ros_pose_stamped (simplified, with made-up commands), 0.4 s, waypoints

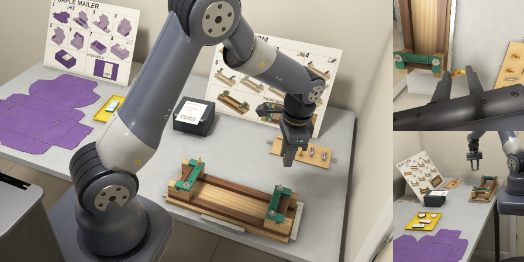R 411 -311 138, -1 0 -100, 92 40 0, 30. Base. Camera -317 -341 789, 72 28 -64, 38 -92 2
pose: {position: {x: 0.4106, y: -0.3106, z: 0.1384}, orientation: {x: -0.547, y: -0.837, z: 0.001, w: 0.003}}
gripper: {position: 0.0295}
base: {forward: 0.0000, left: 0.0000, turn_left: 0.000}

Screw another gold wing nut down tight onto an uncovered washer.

pose: {position: {x: 0.3522, y: -0.3088, z: 0.1267}, orientation: {x: -0.508, y: -0.861, z: 0.002, w: 0.004}}
gripper: {position: 0.0006}
base: {forward: 0.0001, left: 0.0001, turn_left: 0.000}
